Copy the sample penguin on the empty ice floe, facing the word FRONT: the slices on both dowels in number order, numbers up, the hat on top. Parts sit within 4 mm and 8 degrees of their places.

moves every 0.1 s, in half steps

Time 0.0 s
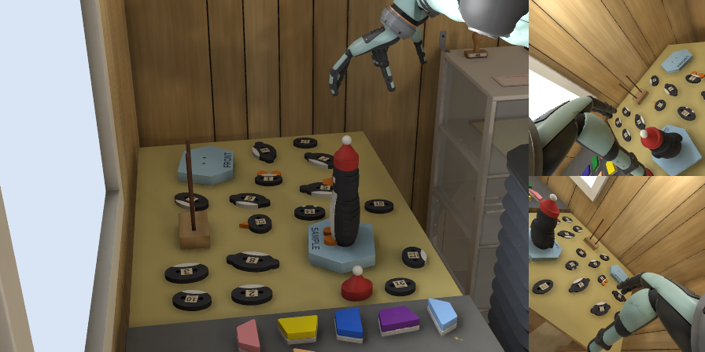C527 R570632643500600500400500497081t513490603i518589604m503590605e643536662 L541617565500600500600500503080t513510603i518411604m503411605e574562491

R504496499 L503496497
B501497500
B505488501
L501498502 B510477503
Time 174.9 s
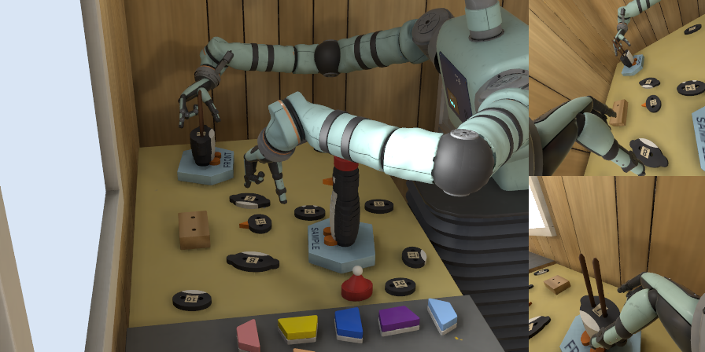C527 R456672665527567431407500464053t513495605i513585605m506537558e539652713 L496665555503600503568500427055t513507604i513415605m505463562e568619491

R485458564i500499500m500500504 L490566498477550525500
R488464570m500500503 L490566498481550528500
R494474576m500500502 L490568498483550528500
R500482576i500501500 L490568498487550528500
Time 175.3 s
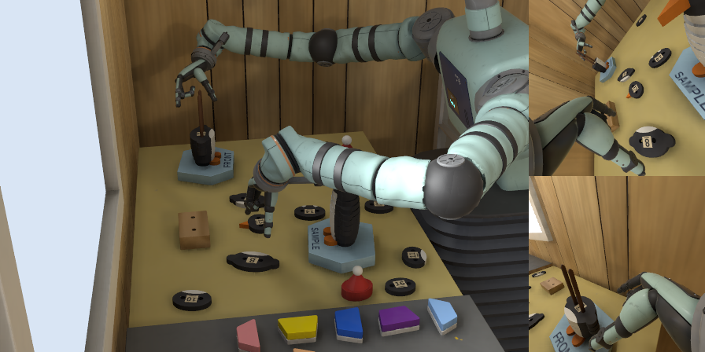C527 R454665681527567430407500464053t513494604i513584605m506536562e536645713 L492680554482598493536500407055t513507604i513414605m505463562e566629492

R503486562 L492568496491544528500
R503490542 L494568496493536524500e500548506
R506494518 L498552498496522514500
R506496504 L500532498498510506500
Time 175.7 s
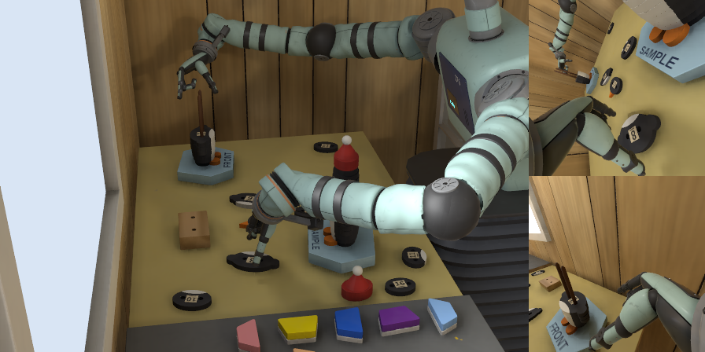C527 R454664689527567430407500464054t513494604i513585605m505536562e535641713 L490693554467594495514500401055t513507604i513414605m505463562e566639493

L502514500
R504496498
hold
hold
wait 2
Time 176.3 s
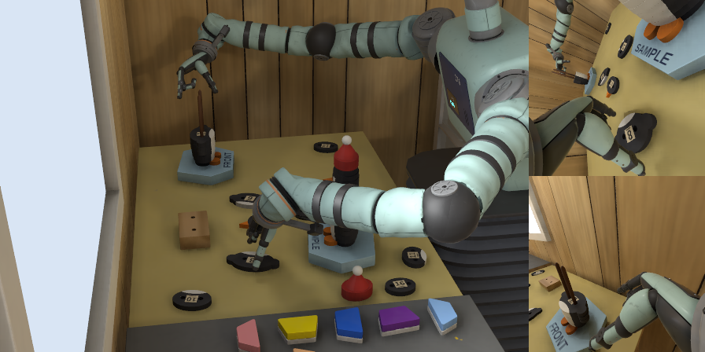C527 R454664689527567431407500464054t513494604i513585605m505536562e535640713 L490695554466594495513500401055t513507604i513414605m505463562e566640493

R506496498
hold
hold
L502510500t500497500i500503500
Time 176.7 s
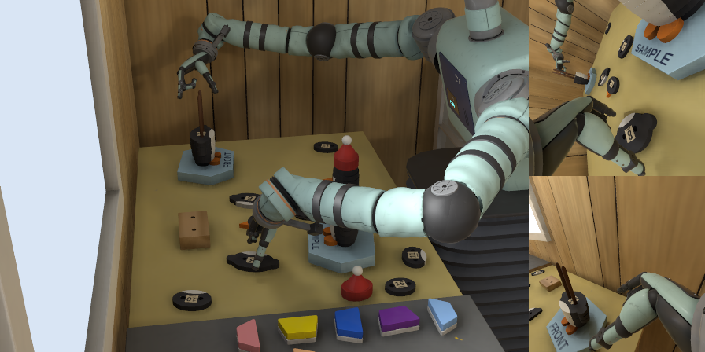C527 R454664689527567431407500464054t513494604i513585605m505536562e535641713 L490695554466594495513500401055t513507604i513415605m505463562e566640493

L500522500t500491500i500508500
L500518500t500488500i500512500
L502508500t500489500i500511500
Lt500499500i500502500
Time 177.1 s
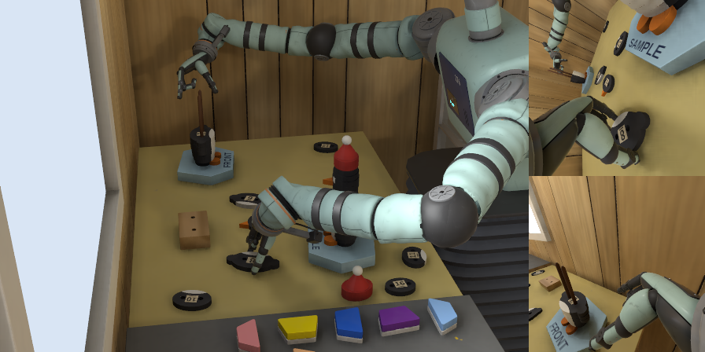C527 R454664689527567431407500464054t513494604i513585605m505536562e535641713 L490699554466594496513500401037t513495605i513427605m505463562e566642494

Lt500494500i500506500m500500499
Lt501490500i501510500m500500497
Lt501488500i501511500
Li501511499m500500497
Lt500489499m500500497
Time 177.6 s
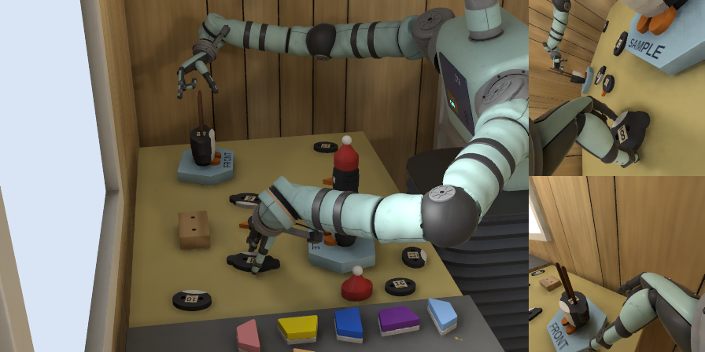C527 R454664689527567431407500464054t513494604i513585605m505536562e535641713 L490699554466594495513500401035t513494605i513429605m505463559e566642494

hold
L502494500m500500497
L502474502500504502500
L502454504500508502500
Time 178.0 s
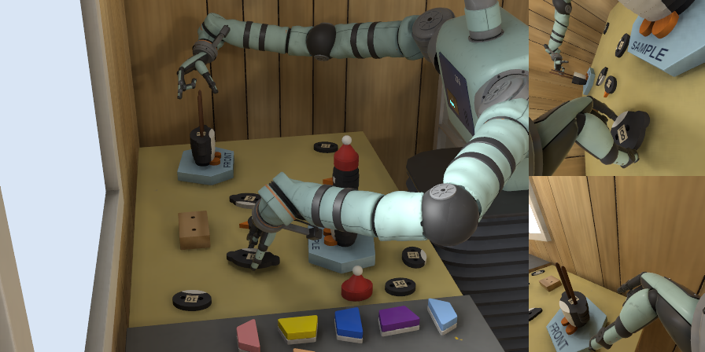C527 R454664689527567431407500464054t513494604i513585605m505536562e535641713 L490696554465594496511500401035t513494604i513429605m505463556e566642494

L504456510500522500500m500500498
L502470518500538500500
L502486522500550500500
L499494526500560498500m500499498
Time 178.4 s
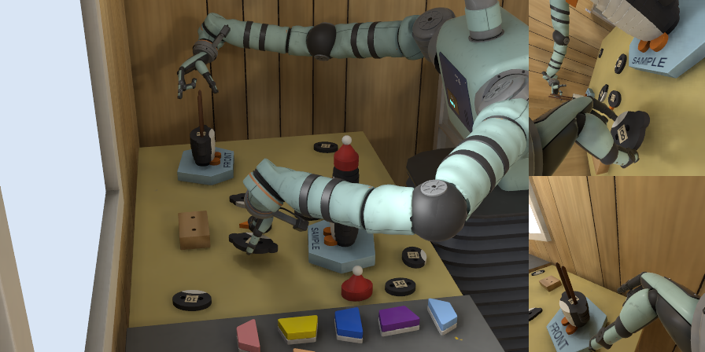C527 R454664689527567431407500464054t513494604i513585605m505536562e535641713 L490691558466594507480500402035t513494604i513429605m505463554e562641496

R504496498 L499496528500566498500
L499496528500566500500
L501500526500560500500
L501506524498552500500
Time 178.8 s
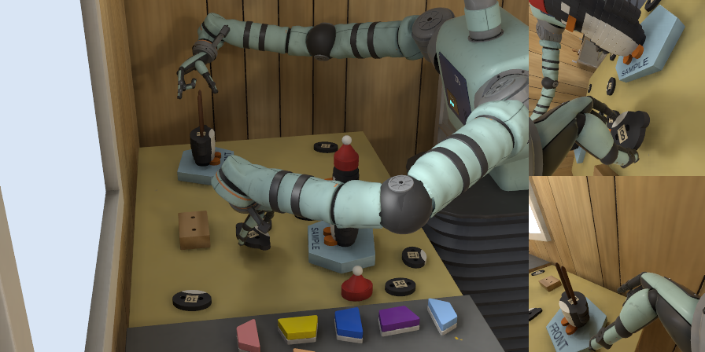C527 R454664689527567431407500464054t513494604i513585605m505536562e535641713 L490691565473594522437500422036t513494604i513429605m505462552e552644507

L502522516498536500500
L502534508500522500500
L502532502
L502522500
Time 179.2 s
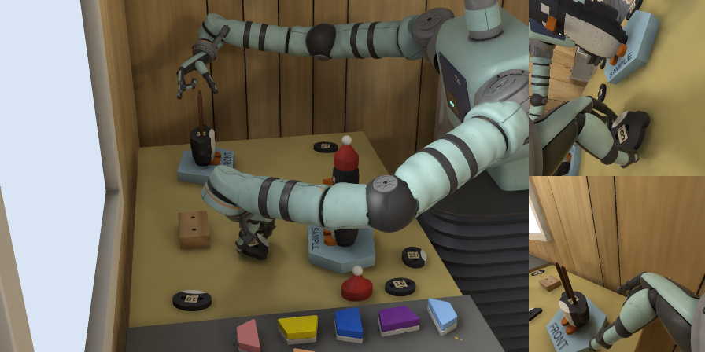C527 R454664689527567431407500464054t513494604i513585605m505536562e535641713 L490698567477594526426500433036t513494604i513429605m505462552e548648514

L502510500
hold
hold
R510486478 Lt500492500i500508500
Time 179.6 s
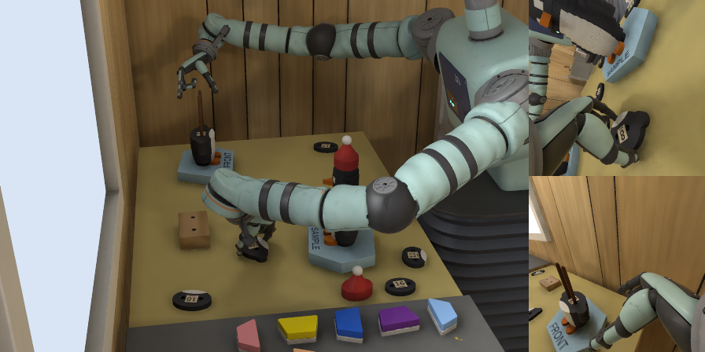C527 R454664688527567431407500464054t513494604i513585605m505536562e535641713 L490699567477594525426500432036t513494604i513429605m505462552e548648514

R517472456 L504498498t500497500i500503500
R523458435 Lt500501500i500499500
R530448415 L502496498t500501500i500499500
R534444405e508494510 L502492498t500502500i500498500e494490506
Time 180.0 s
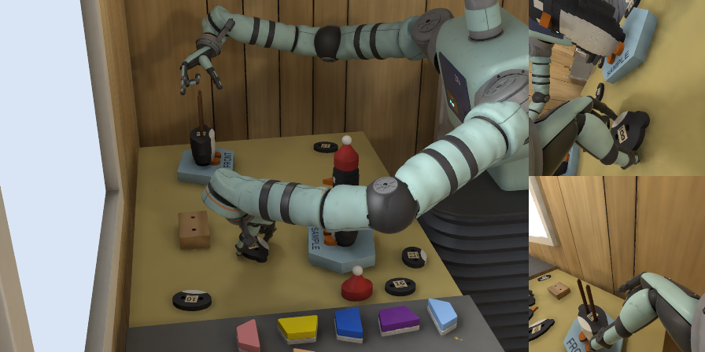C527 R459655673526567431407500465054t513494604i513585605m505536562e540644718 L490699567477594525427500432038t513496604i513427605m505462552e548648514

R534442399498498500500e498486502 L502486500t500502500i500498500e494488504
R534448395 L502466500t500505500i500494500m500500502
R534460393498498500500 L504450500498498500500t500507500i500492500m500501505
R537470389 L508442498494488496500i500494500
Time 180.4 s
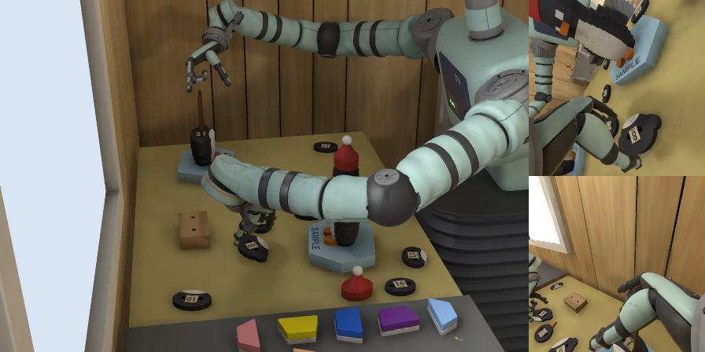C527 R465646649527567431407500463054t513494604i513585605m505536562e539641718 L490691566477594523428499431048t512502604i513419605m505463556e548644513

R539482387 L514444496490474490500m500500505
R537494387500498500500 L520454494488462484500m500500505
R537510387 L522462494486454478500
R536524391 L522468492487448474500m500500503
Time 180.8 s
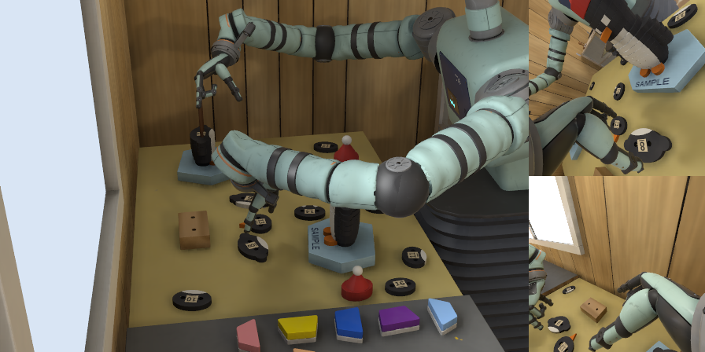C527 R473647624528567432407501462054t513494604i513585605m505536562e535642712 L494682565485599508452499412050t513504604i513418605m505463561e550637507

R534534395 L522468492489446472500
R534544399 L524470493493448472500
R534554403 L524470491497448472500e516468480
R532562407 L522470490499446472500
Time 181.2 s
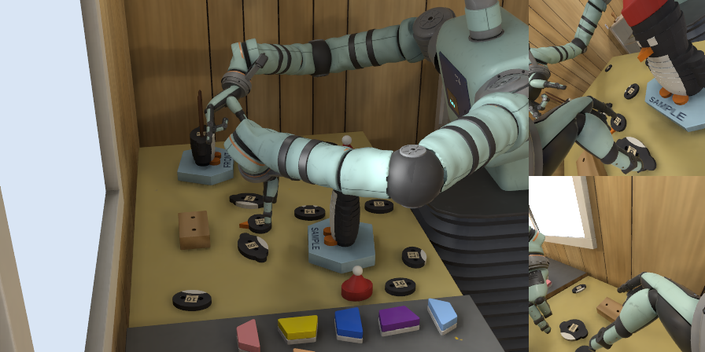C527 R479658602528567431407501462054t513494604i513585605m505536562e531647701 L500676562505600500492500400050t513503604i513418605m505463562e554629502

R530568411 L522472490501446470500
R528574415 L522472488503446470500
R528576419 L522472488507448472500
R528580423 L524472489511448472500
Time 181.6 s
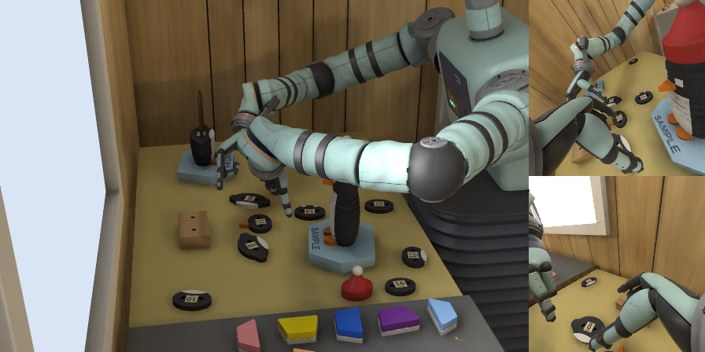C527 R485675582529567431408501462054t513494604i513585605m505536562e530657687 L505670560526596509532500405050t513503604i513418605m505463562e560624496

R526582427 L524472487513448472500
R521578436 L524474487515450476500
R517572448 L522476488514454478500
R511554470 L516480492512466484500e530484485
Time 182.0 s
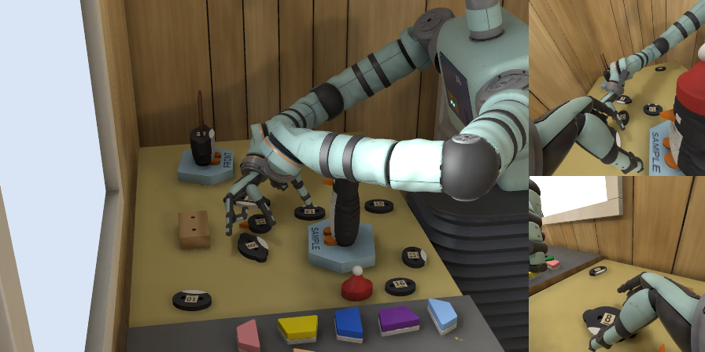C527 R489692569529567431408501462054t513494604i513585605m505536562e533666674 L510665557535589530564500423050t513503604i513418605m505463562e570620490

R506534488 L512486496508476490500
R504516500 L508490500504488494500
hold
hold
hold
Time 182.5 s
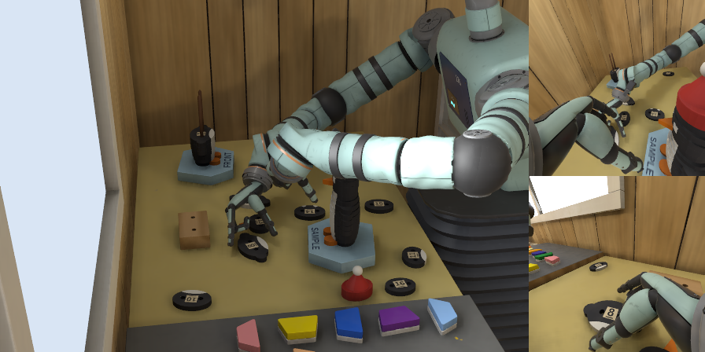C527 R489695568528567431407500462054t513494604i513585605m505536562e535668672 L511664557536587535570500428050t513503604i513418605m505463562e574618488

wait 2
R500496504 L502498504
L502496506
R500496504 L502496506
hold
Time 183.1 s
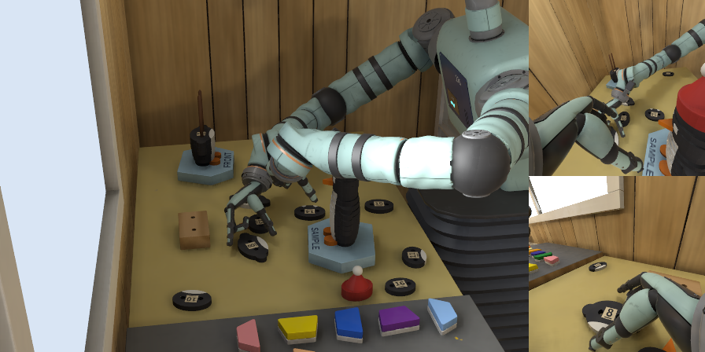C527 R489695568528567431407500462054t513494604i513585605m505536562e535668672 L511664557536587535570500428050t513503604i513418605m505463562e573618488

hold
R504510500500496500500t500503500i500499500
R504522500500494500500t500508500i500493500
R502518502498494500500t500512500i500489500
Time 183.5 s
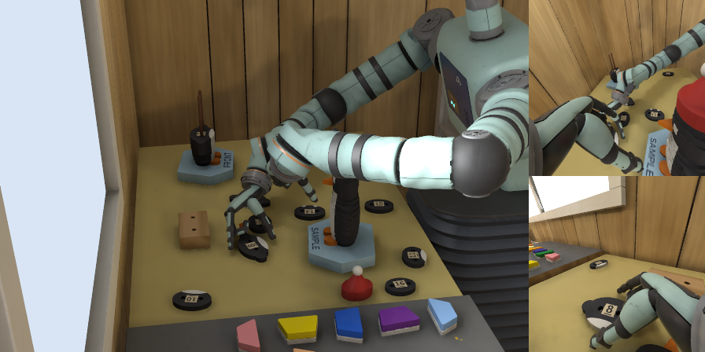C527 R489698568530567432408501460049t513497605i513582606m505536562e535669671 L511664558536587535570500428050t513503604i513418605m505463562e573618488

R502508502t500511500i500489500
Rt500506500i500494500
Rt500504500i500496500
Rt500508500i500492500m500500498
Rt500511499i500489499m500500497
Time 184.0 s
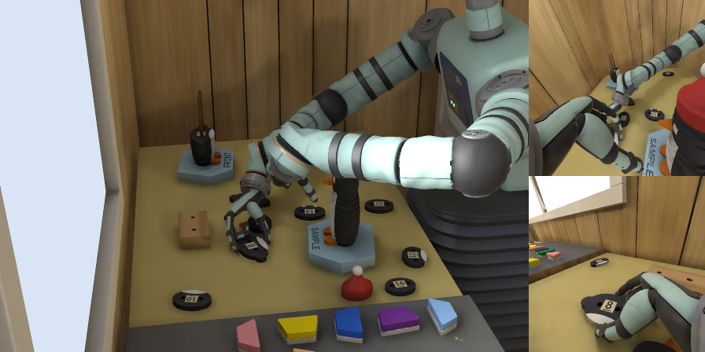C527 R489699568531566432409500459033t513508605i513572606m506536560e535669671 L511664558536587535570500428050t513503604i513418605m505463562e573618488

hold
Rt500511499i500489499m500500497
hold
R502494502m500500497
R500474506
R498448514500502500500
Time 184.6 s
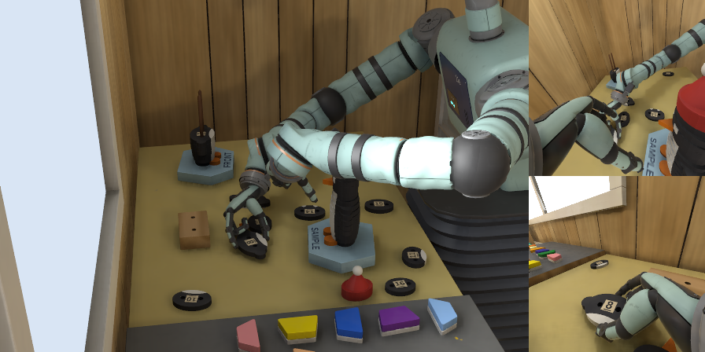C527 R488696569531567432409500459033t513508604i512571605m506536556e535668672 L511664557536587535570500428050t513503604i513418605m505463562e573618488

R485430538500506500500m500500498 L502496502
R473420563500508500500
R462426583500510500500
R456434595500512500500m500501498
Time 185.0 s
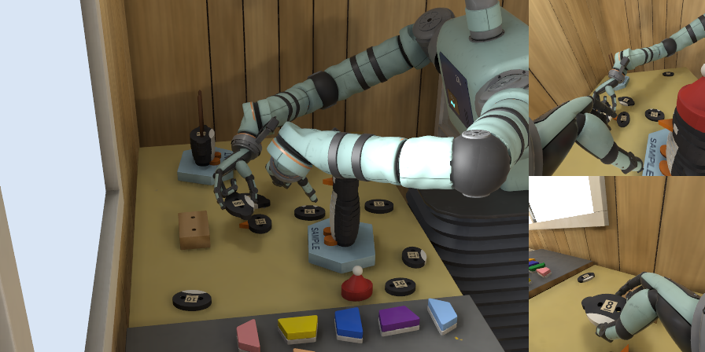C527 R481681583525567430406500466033t513508604i512571605m506537554e532662683 L511664558536587535570500428050t513503604i513418605m505463562e573618488

R454440601500512500500
R454442601500512500500
R454444601500512500500
R452444603500514500500
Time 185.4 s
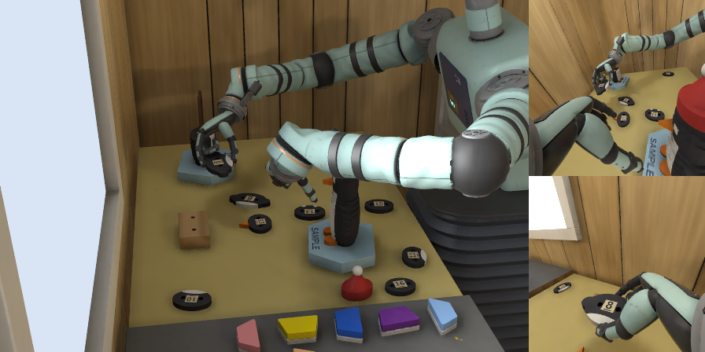C527 R471669606518567428403500475034t513508604i512571605m506538553e532654698 L511664558536587535570500428050t513503604i513418605m505463562e573618488

R454444603500514500500
R454444601500514500500
R454444599500514500500
R452444601500514500500
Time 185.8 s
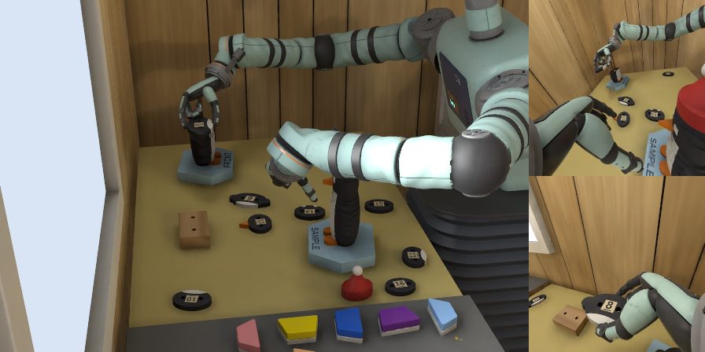C527 R460657628510567426401500486034t513508604i512571605m506538553e534646709 L511664558536587535570500428050t513503604i513418605m505463562e573618488

R454444601500512500500
R456444599500512500500
R460450593500512500500
R468460583500512500500
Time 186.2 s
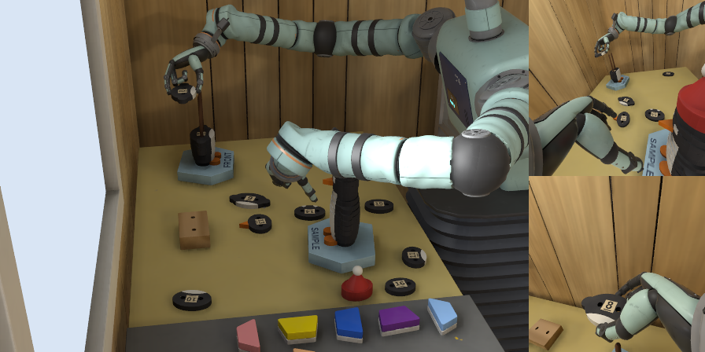C527 R450646649504567426400501495034t513508604i512571605m506538553e536639715 L511664558536587535570500428050t513503604i513418605m505463562e573618488

R485476562500510502500
R501490538
R506496518502502500500
hold
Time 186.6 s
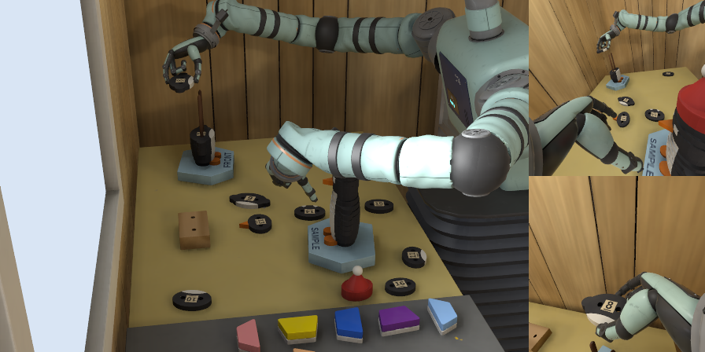C527 R450644657501567426400500498034t513508604i512571605m506538553e538638718 L511664558536587535570500428050t513503604i513418605m505463562e573618488

hold
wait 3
R504496498t499511499i502489499
hold
hold
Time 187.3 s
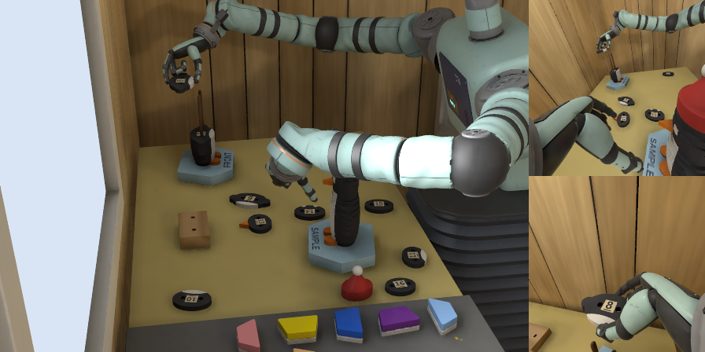C527 R450644656501567426400500499034t512508604i513571605m506538553e538637718 L511664558536587535570500428050t513503604i513418605m505463562e573618488

R502498500
hold
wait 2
Rt502511500i500489500
hold
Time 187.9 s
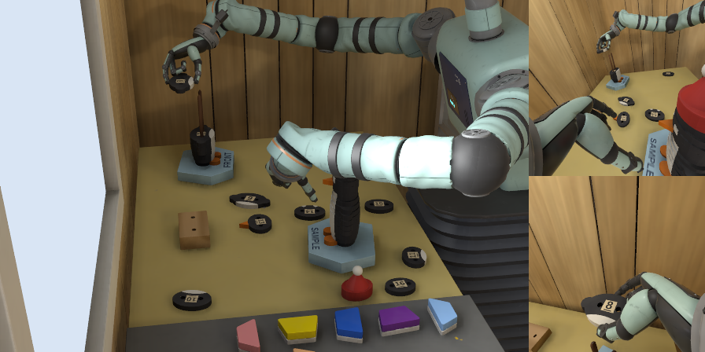C527 R450644656501567426400500499034t512508604i513571605m506538553e538637718 L511664558536587535570500428050t513503604i513418605m505463562e573618488

hold
R516500502
R530504505498502500500
R540506509498502498500
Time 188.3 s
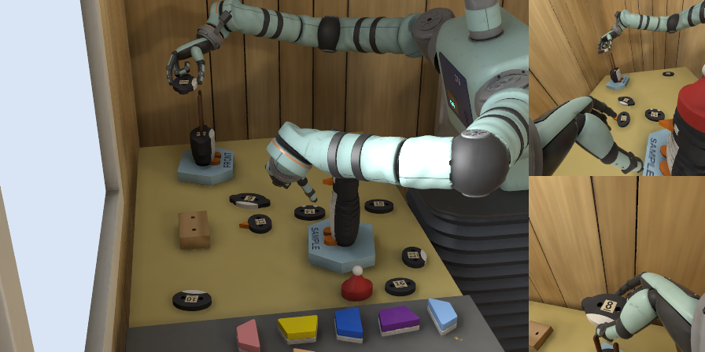C527 R452645657501567426400500499034t513508605i513571605m506538553e540638721 L511664558536587535570500428050t513503604i513418605m505463562e573618488

R544508509
R534510505
R518512502
R508514502500500498500
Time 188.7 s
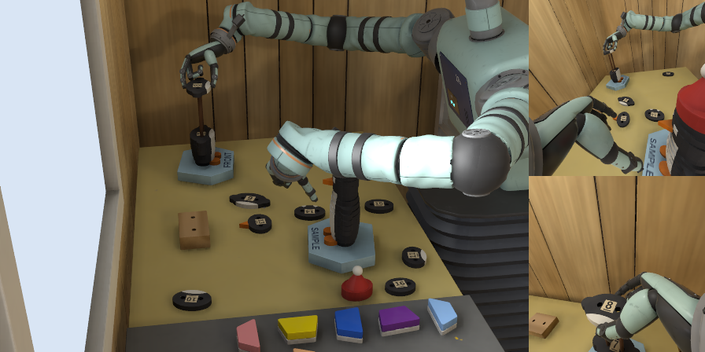C527 R459648658501566425400501500034t513508605i513571605m506538553e545639726 L511664558536587535570500428050t513503604i513418605m505463562e573618488

R504516500
R504522500
R504530500
R502544500
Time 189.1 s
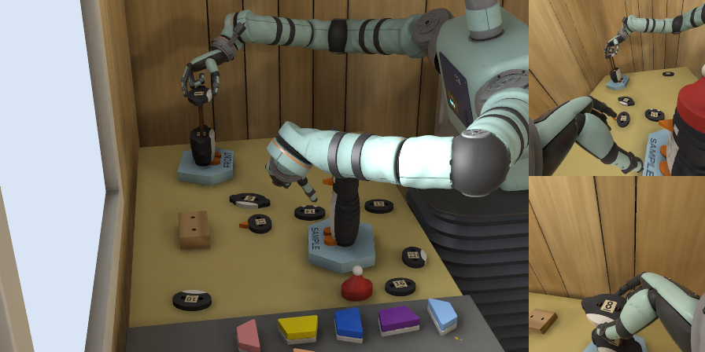C527 R459654658501566425400502500034t513508605i513571605m506538553e546642726 L511664558536587535570500428050t513503604i513418605m505463562e573618488

R502560500500502500500
R502566500
R504564500
R504552498
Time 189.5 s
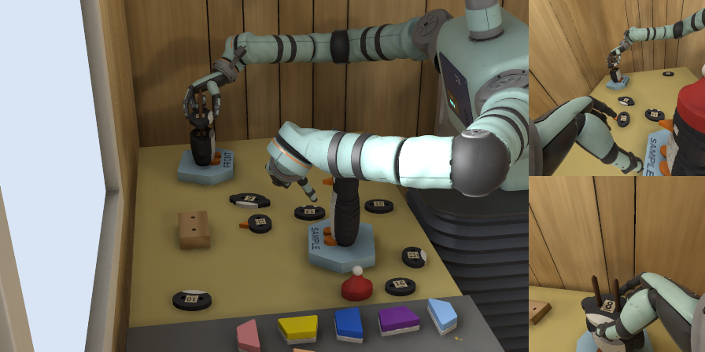C527 R459668658501566425400502501034t513508605i513571605m506538553e548649725 L511664558536587535570500428050t513503604i513418605m505463562e573618488

R504540498
R504526500
R502514500
R502506500
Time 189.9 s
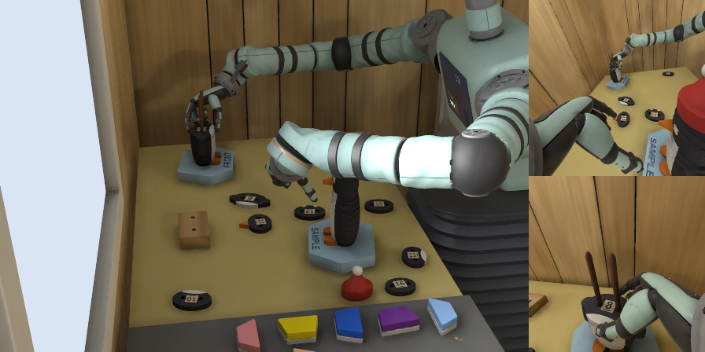C527 R460675658501566425400502501034t513508605i513571605m506538553e549653724 L511664558536587535570500428050t513503604i513418605m505463562e573618488

R502500500500502500500
hold
hold
hold
R502498500t501510499i500491499
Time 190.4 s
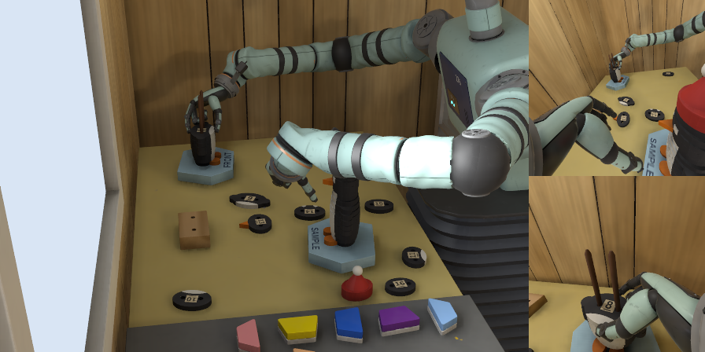C527 R460675658500566425400502502034t513508605i513571605m506538553e549653724 L511664558536587535570500428050t513503604i513418605m505463562e573618488

R502500500t500504500i500496500
Rt500499500i500501500
R502496502i500501500
R502494504t500498500i500502500
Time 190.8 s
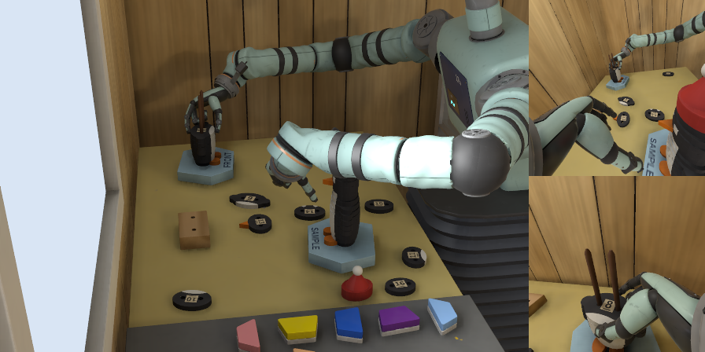C527 R460676658500566425400502502036t513507605i513573605m506538553e549653724 L511664558536587535570500428050t513503604i513418605m505463562e573618488

R502490508t500498500i500502500
R501478524t500495500i500504500
R501466540t500490500i500509500m500499504
R503460550t500490500i500509500m500500505
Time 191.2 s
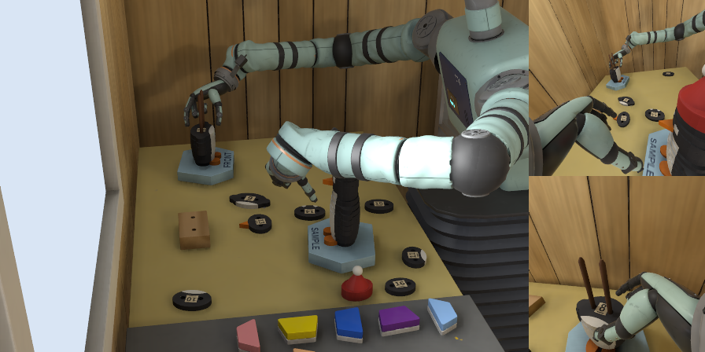C527 R459672663500566425400502502044t513501605i513578605m506537554e550651727 L511664558536587535570500428050t513503604i513418605m505463562e573618488

R507460552500498502500m500500506
R529470535504492502500i500502500m500500505
R556482513510486500500m500500504
R582494490514480500500m500500503
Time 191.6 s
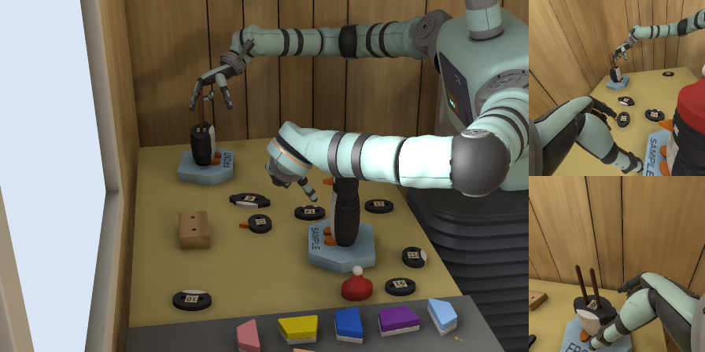C527 R466666670503569428400501496053t513495605i513585605m506537560e555646733 L511664558536587535570500428050t513503604i513418605m505463562e573618488

R603502470518472502500
R605510448522466504500
R598516430526462505500
R574520410528458507500
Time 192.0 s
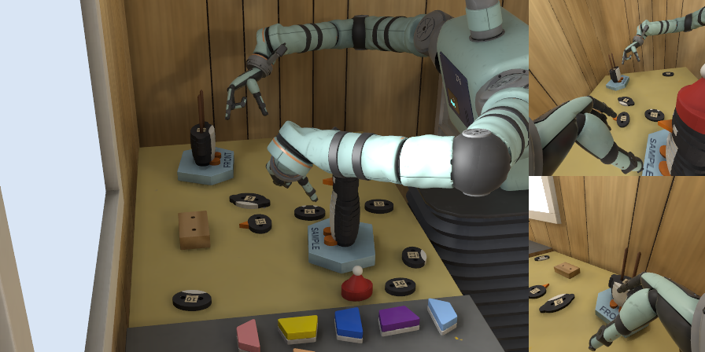C527 R487669660516580443404500474053t513495605i513584605m506537562e561642737 L511664558536587535570500428050t513503604i513418605m505463562e573618488

R546526391528456511500
R523534382528454515500
R505540384528454517500
R491546388524456519500
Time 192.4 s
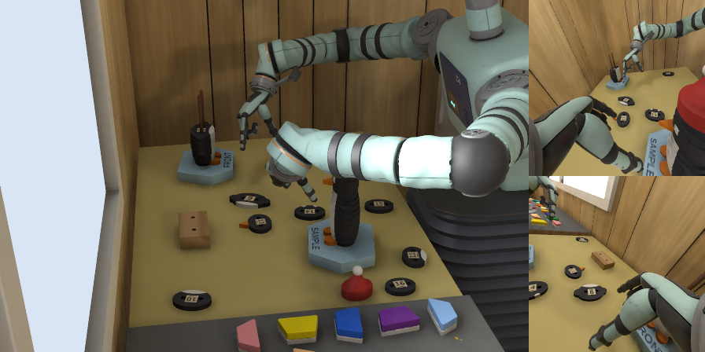C527 R493677636523592468418501443053t513495605i513584605m506537562e545648723 L511664558536587535570500428050t513503604i513418605m505463562e573618489

R482550394522458520500
R480556408518464520500
R484556426514472518500
R491546456508484512500
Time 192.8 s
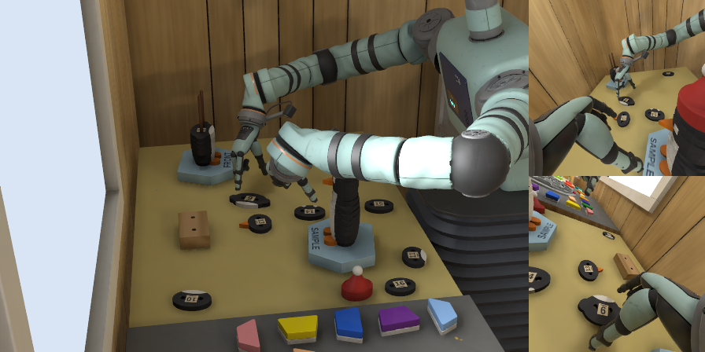C527 R488690617517598488437501423053t513495605i513584605m506537562e534655702 L511664558536587535570500428050t513503604i513418605m505463562e573618488

R496530482502492506500
R500514496500498504500
R502502500
hold
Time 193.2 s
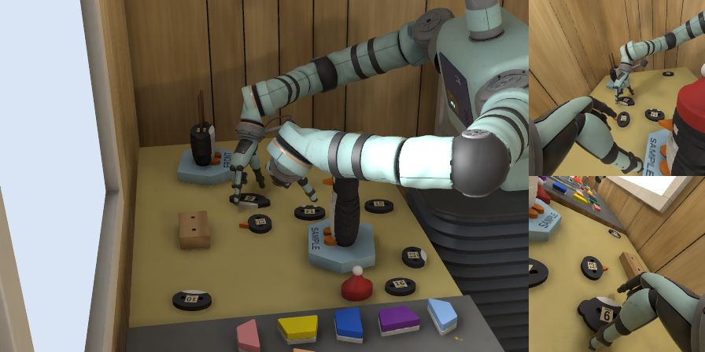C527 R487695614514598490439500420053t513495605i513584605m506537562e534657699 L511664558536587535570500428050t513503604i513418605m505463562e573618488

hold
hold
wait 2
R500498504
hold
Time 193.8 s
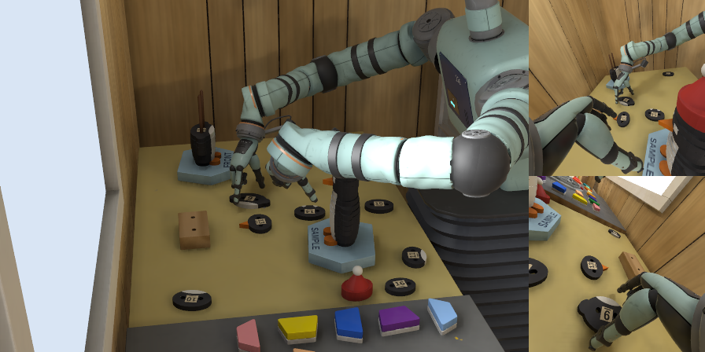C527 R487695614514598490439500421053t513495605i513584605m506537562e534657699 L511664558536587535570500428050t513503604i513418605m505463562e573618488

R502496502
hold
hold
R502510502t500504500i500495500
R502522502t500510500i500490500
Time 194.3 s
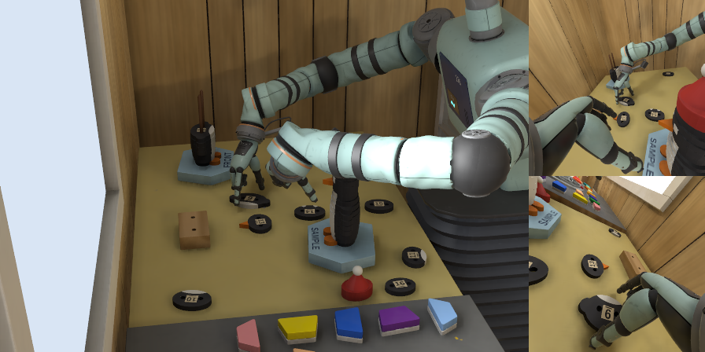C527 R487697614514598490439500420049t513497605i513581606m506537562e534658699 L511664558536587535570500428050t513503604i513418605m505463562e573618488

R502518502t500510500i500489500
R502508502t500509499i500490499
Rt500508500i500496500
Rt500498500i499500500
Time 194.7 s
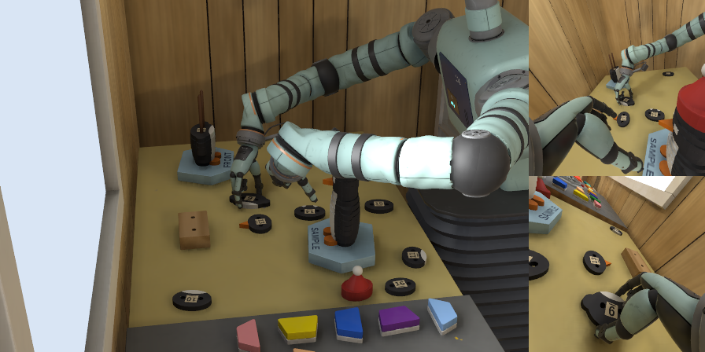C527 R487699614514598490439500421035t513506605i513572605m506537562e535659699 L511664558536587535570500428050t513503604i513418605m505463562e573618488

Rt500502500i500496500
Rt500506500i501490500m500500498
R502498502t500510500i501489500m500500497
hold
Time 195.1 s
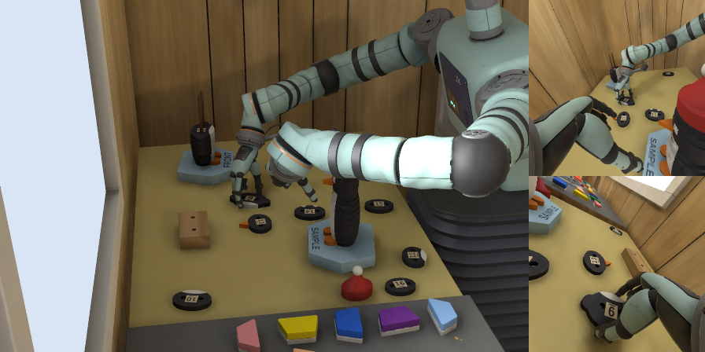C527 R487699614514598490439500421035t513506605i513570606m506537560e535659699 L511664558536587535570500428050t513503604i513418605m505463562e573618488

Rt500512499i500490499m500500497
R502494502
R504474504500496500500m500500497
R504454506500490500500i501489499
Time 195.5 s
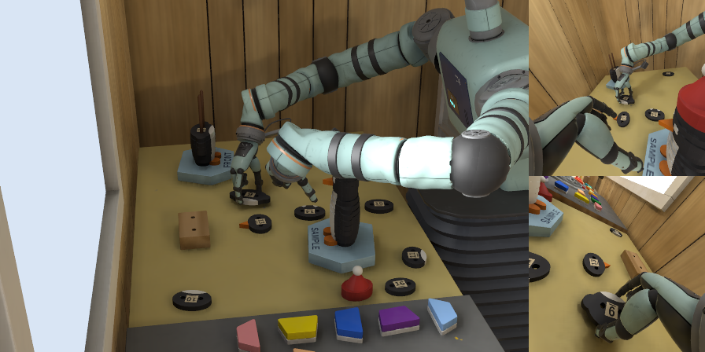C527 R487695615514599490441500419034t513507605i512570605m506537557e535658700 L511664558536587535570500428050t513503604i513418605m505463562e573618488

R508452512500478500500
R514460520500464500500m500500498
R517476530500452500500
R521490534500442498500
